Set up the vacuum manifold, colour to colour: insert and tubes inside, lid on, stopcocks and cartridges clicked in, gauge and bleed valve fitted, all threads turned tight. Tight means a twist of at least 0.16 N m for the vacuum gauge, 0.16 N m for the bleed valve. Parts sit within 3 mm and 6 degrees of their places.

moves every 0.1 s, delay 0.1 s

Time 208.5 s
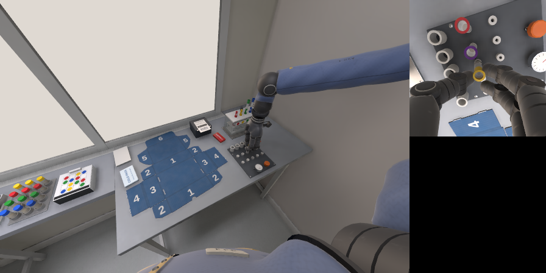C545 R565648376500600500510500401008t500485677i515516679m485515678e654520332

Rt500499499m500494500
Rt500503499i500497499m500499500
Rt500515494i500488496m500492496
Rt500526487i500479491m500484491
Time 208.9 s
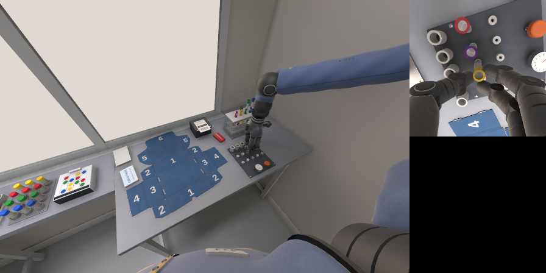C545 R565648376500600500510500401006t500484677i515516679m485509678e654520332

Rt500532482i500472486m500479488
R499495499t500528483i500470485
R498489499t500527485i500469485m500486493
R498480503t500526485i500468485m500487493
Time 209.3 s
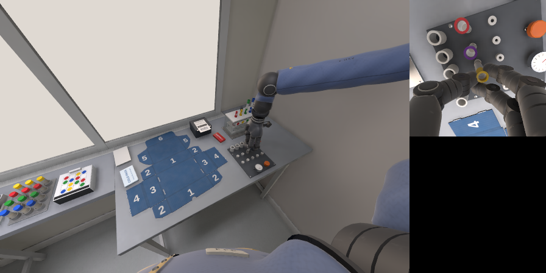C545 R565648376500600499510499401000t500491675i515517679m485500673e654520332

R497471511
R497466520499500499500
R496463530498500499500e484480507
R494463536498500499500
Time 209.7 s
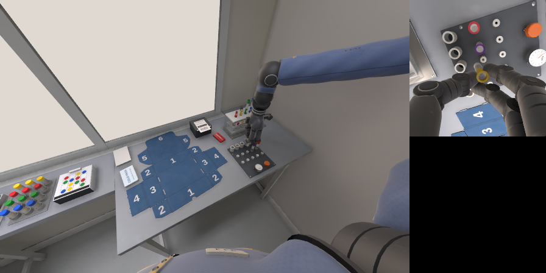C545 R565637381500600499510499401000t500491675i515517679m485500673e653516331

R494465538498500499500
R495467539498500499500
R495468540498500498500e472483516
R494468541498500498500e465473515
